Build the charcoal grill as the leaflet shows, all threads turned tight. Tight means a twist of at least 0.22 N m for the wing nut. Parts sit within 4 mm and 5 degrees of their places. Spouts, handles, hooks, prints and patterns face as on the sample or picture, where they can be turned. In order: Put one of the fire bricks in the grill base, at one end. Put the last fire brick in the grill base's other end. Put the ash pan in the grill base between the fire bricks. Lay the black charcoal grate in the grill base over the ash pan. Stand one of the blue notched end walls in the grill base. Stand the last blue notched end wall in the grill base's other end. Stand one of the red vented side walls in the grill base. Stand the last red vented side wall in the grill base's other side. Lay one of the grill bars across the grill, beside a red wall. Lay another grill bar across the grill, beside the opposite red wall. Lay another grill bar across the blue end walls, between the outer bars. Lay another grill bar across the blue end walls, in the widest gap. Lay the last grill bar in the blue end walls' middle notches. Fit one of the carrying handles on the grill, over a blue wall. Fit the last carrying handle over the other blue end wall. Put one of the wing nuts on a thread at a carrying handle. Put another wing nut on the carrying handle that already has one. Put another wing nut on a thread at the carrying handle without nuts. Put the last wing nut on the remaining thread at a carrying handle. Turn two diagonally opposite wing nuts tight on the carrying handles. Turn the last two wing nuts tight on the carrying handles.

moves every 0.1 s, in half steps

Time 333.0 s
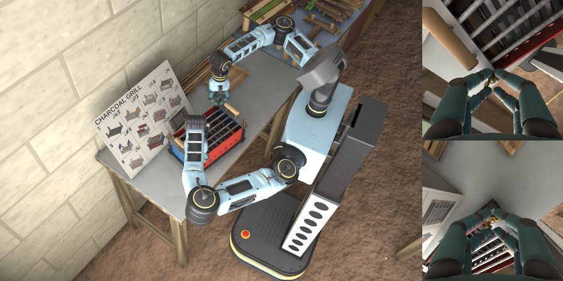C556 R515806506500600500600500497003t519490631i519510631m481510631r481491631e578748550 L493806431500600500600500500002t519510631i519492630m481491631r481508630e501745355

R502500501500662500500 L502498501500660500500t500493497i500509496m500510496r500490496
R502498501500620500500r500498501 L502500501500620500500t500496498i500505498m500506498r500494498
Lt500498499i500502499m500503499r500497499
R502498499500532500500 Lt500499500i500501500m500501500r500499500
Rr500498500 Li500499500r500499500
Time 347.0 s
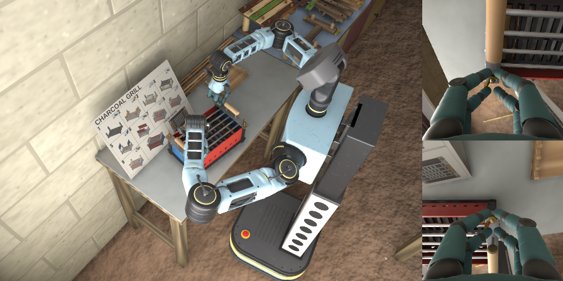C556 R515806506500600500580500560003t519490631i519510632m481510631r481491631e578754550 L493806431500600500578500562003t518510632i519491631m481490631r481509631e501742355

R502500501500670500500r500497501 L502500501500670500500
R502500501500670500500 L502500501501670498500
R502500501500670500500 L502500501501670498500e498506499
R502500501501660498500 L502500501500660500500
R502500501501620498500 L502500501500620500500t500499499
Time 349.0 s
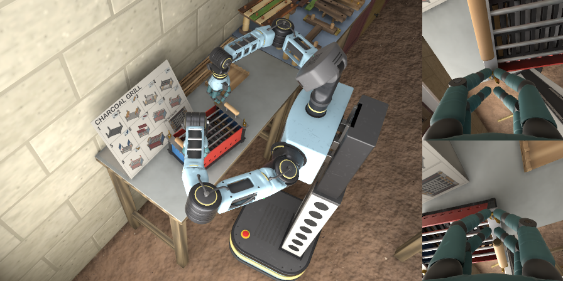C556 R515802506500600500579500561002t519490631i519509631m481510631r481490631e578752550 L493802431500600500577500564002t519509631i519491631m481490631r481509631e501741355

R502498501500330500500 L502496501500332500500
R502498499500332500500 L502498501500332500500
R502498499500332500500 L502498501499332502500
R502498499500332500500 L502498499499330502500e501490504
R502500501500330500500 L504498499499330502500
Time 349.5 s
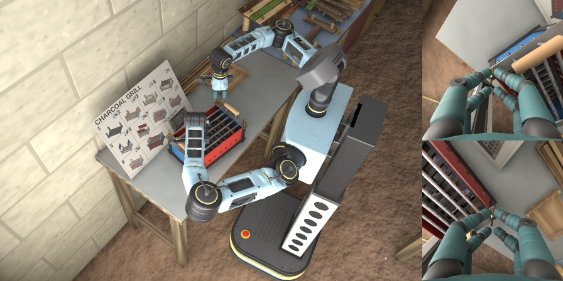C556 R515802506500600500480500598003t519490631i519509631m481510631r481490631e578752550 L493802431500600500477500597002t519509631i519491631m481490631r481509631e502740355

R502500501499330502500 L504500501500330500500
R502504501499330502500 L502504501500330500500
R502510501500336500500 L502510501500336500500e498494506
R502518499500410500500 L502518499500410500500e498498506
R502524499500506500500 L502524499500506500500e497504503
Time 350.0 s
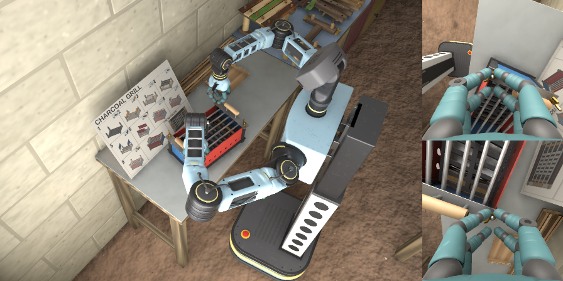C556 R515804506500600500409500541003t519490631i519509631m481510631r481490631e578754550 L493804431500600500407500538002t519509631i519491631m481490631r481509631e502738355

R502520499500590500500 L502520499500590500500e497508503
R502512501500636500500e500500500 L502512499500636500500e497508503
R502504501500656500500e500496500 L502504501500656500500e497506503
R502502501500662500500 L502502501500662500500t500501500
R502502501500664500500 L502502501500664500500
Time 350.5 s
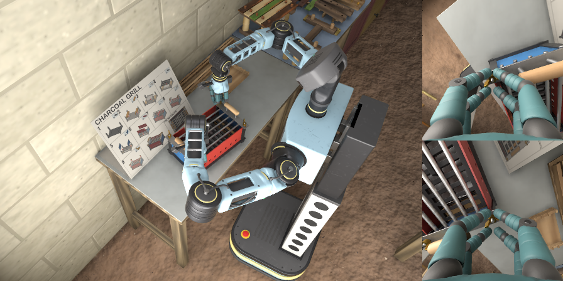C556 R515806506500600500474500596003t519490631i519509631m481510631r481491631e578754550 L493806431500600500471500596000t519508630i519491631m481490631r481509631e501740356

R502502501500664500500 L502500501500664500500t500502501
R502500501500664500500 L504500501500664500500t500503501e498506501
R502500501500664500500 L504500501500664500500t499504502m500500501
R502500501500652500500r500498501 L502500501500652500500
R502500501500638500500 L502500501500638500500t499504501
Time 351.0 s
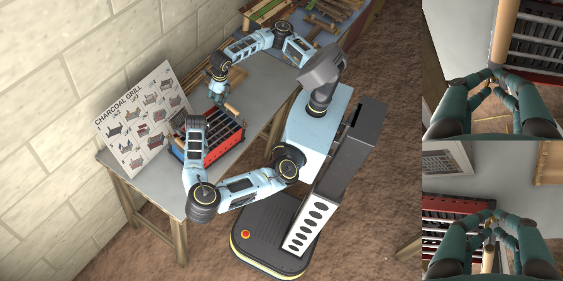C556 R515806506500600500571500570002t519490631i519509631m481510631r481491631e578754550 L493806431500600500569500572002t519509631i519491631m481491631r481509631e501741355

R502500501500616500500i500501501 L502500501500616500500e499502502
R502500501500600500500 L502500501501600498500
R502500501502582501500r500497501 L501500502501582498500
R502500501502568501500i500502501e497494497 L501500502500568500500m500498500
R502500501500556500500r500496501 L501500502500556500500
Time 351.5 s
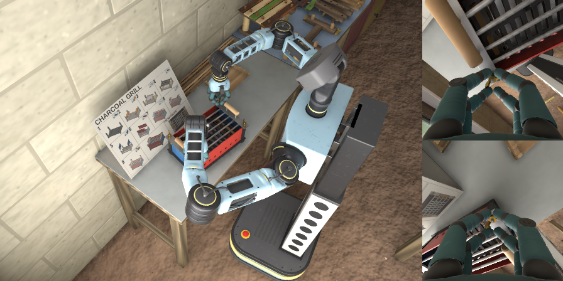C556 R515806506500600500598500518002t519490631i519508631m481510631r481492631e578755550 L493806430500600500598500521002t519510631i519491631m481493630r481509631e501742355

R502500501500546500500i500503501 L503500503500546500500m500497501
R502500501500532500500 L503498503500532500500t499503501
Lm500496502
Ri500504501r500495502 Lt498503502m500495502
Rr500494502
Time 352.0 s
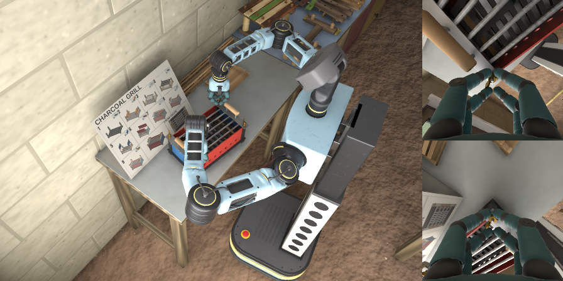C556 R515806506500600500600500501001t519490631i519508631m481510631r481492630e578754550 L493806430500600500600500504002t519509631i519491631m481492631r481509631e501742355

hold
Ri500505501 Lm500494502
Rr500493502
R502500501500490500500 L501500502500488500500t497503501
R502498501500476500500i500505502 L501498502500474500500m500493502
R502488501500474500500i500506502 L501488502500472500500
R502476501r500493502 L501476502t498503500
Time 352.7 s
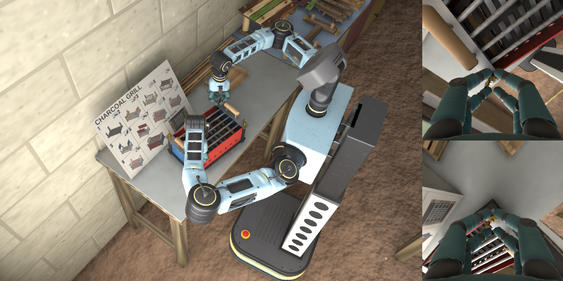C556 R515806506500600500599500510003t519490631i519510631m481510631r481490631e578754550 L493806431500600500599500513003t518510632i519491631m481491631r481509631e501742355

R505448497500488500500 L499450504500488500500m500494501
R510420495500490500500r500497501 L496422507499490502500
R522412482500476500500i500497499r500503499 L487414517500480500500t500499499m500499500e501462519
R537422467500458500500i500496499r500505499 L474420530500464500500t501498499m500503499
R550450452500442500500 L460444544500448500500t502498500m500504499
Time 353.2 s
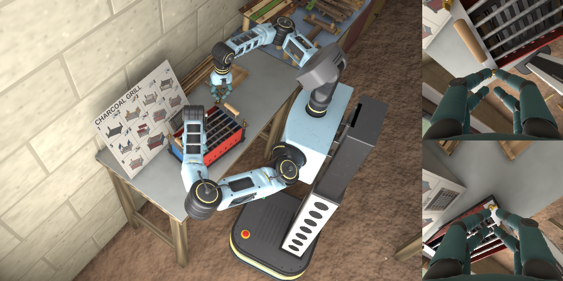C556 R518793504500600500597500523005t519490631i519512632m481510631r481487632e578749550 L491794433500600500597500525004t517511631i519491631m481487632r481509631e501737357

R559478442500430500500 L451472554500434500500m500504499
R562498439498424499500 L444494561499426502500t501499500
R562508439499420498500 L444508561499422502500
R559510440499418498500 L447512559501422502500
R556512444500418500500e493504496 L449512558501420502500
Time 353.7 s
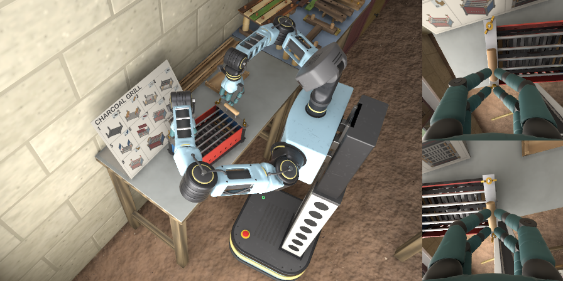C556 R528791493500600500574500567003t519490631i519510631m481510631r481490631e578749549 L481791444501600499575500566003t519510631i519491631m481490631r481509631e497734369

R552512445500418500500e491502495 L451512554501420502500
R549512448498418499500 L453512553501420502500
R546512451499418498500 L456514550501420502500
R543512452499420498500 L459516548499422502500e494500561
R538518455500422500500 L464520544499424502500e497498560
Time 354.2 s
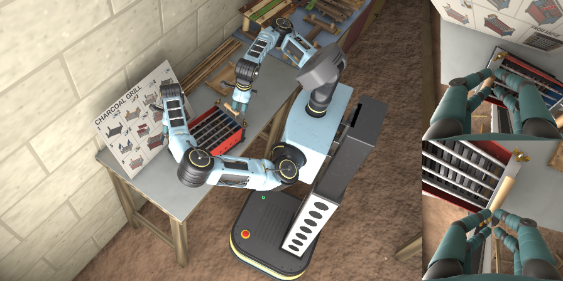C556 R538793483500600500529500596003t519490631i519510631m481510631r481490631e575749548 L471793454501600500532500595003t519510631i519491631m481490631r481509631e495734381

R535524460500424500500 L467526540499428502500
R528538469498438499500 L474540530501442502500
R521550477498456499500 L484552520501460502500
R512554487498474499500 L492554512501478502500
R507548492 L496546505
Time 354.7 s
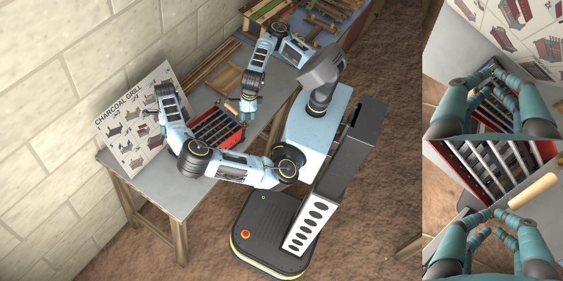C556 R542801477500600500490500600003t519490631i519510631m481510631r481490631e573754546 L466801460500600500496500600003t519510631i519491631m481490631r481509631e494736389

R503532497 L499530502
L502516499
hold
R502502499
hold
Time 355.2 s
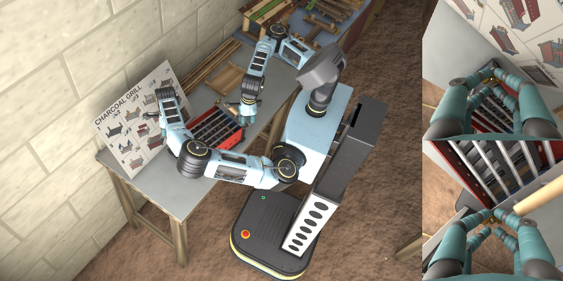C556 R543805477500600500488500599003t519490631i519510631m481510631r481490631e573756546 L466805460500600500494500600003t519510631i519491631m481490631r481509631e494738389

hold
hold
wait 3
R502500499500544500500 L500498500500542500500
R502500499500586500500 L500498500500584500500
R502500499500622500500 L500498500500620500500
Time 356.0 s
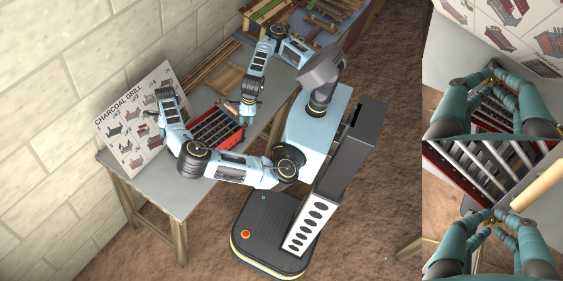C556 R543805476500600500513500599003t519490631i519510631m481510631r481490631e573756546 L466805460500600500518500598003t519510631i519491631m481490631r481509631e494738389

R502500499502636501500 L502498501500636500500
R502498499502642501500 L502498499500642500500e498510501
R502498499500642500500 L502498499500644500500
R502498499500644500500 L502498499500644500500
R502500501500644500500e500492500 L502498499500644500500
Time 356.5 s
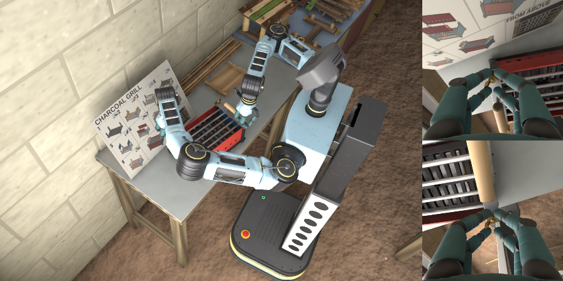C556 R543805476500600500587500549003t519490631i519509631m481510631r481490631e573756546 L466805460500600500590500544003t519510631i519491631m481491631r481509631e493740389

R502500499500644500500 L502498499500644500500
R502498499500630500500r500501499 L502498499500630500500m500499500
R502494499500554500500 L502496501500552500500
R502490501500464500500 L502492501500462500500m500499501e503490505
R502484501500390500500 L502484501500390500500m500499501
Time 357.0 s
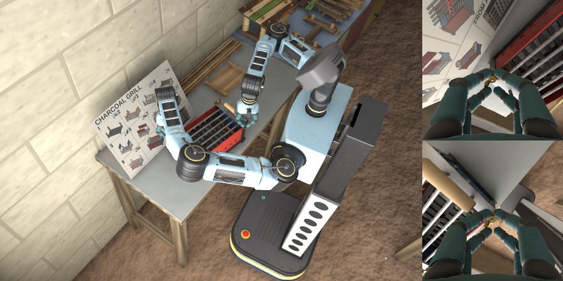C556 R543804476500600500600500508003t519490631i519509631m481510631r481491630e573754546 L466805460500600500600500503003t519510631i519491631m481490631r481509631e493742388

R502480501500352500500 L502478499500352500500
R502480499500338500500r500499501 L502478499500338500500
R501482498500332500500 L502482499500334500500
R501488498500330500500 L502488499500332500500m500501499
R502494501500330500500 L502494499500330500500e504482507
